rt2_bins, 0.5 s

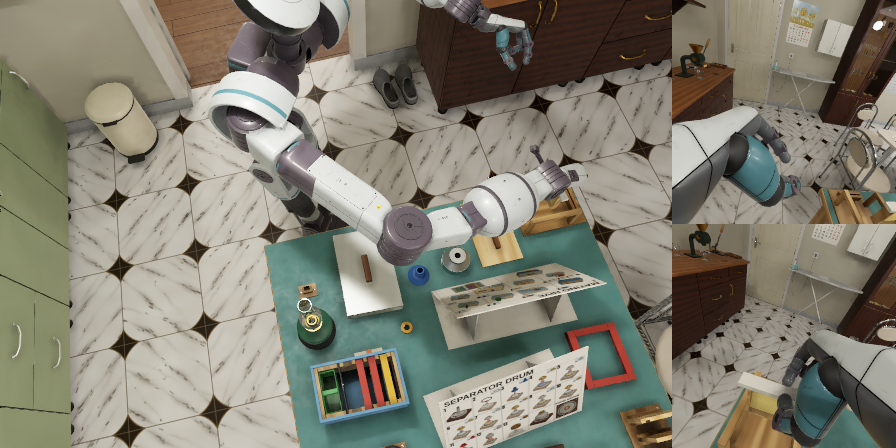R 833 62 214, -13 23 -97, 86 51 0, 4, tips 25 40 133, 27 75 136, 9 55 79. L 621 372 340, 50 -49 -71, -71 -70 -2, 6, tips 29 -36 154, 30 -81 155, 7 -43 95. Base. Camera 538 -828 1661, -19 35 -92, 94 33 -7

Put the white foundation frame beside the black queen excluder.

0 118 123 131 128 128 128 255 128 128 128 128 128 128 128 128 128 128 128 128 128 128 128 243 128 128 128 128 128 128 128 128 128 128 128 128
